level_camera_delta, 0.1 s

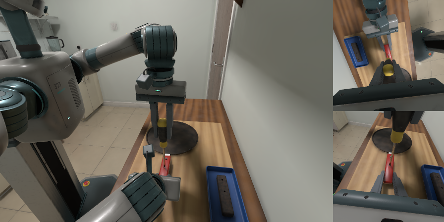R -24 456 347, 10 71 70, 99 0 -15, 30. L -17 296 386, 0 100 0, -98 0 22, 29. Base. Camera 505, -1 49 87, 100 2 0

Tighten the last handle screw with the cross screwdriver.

R500500500500500500490 L499503501500567500471 B500500500
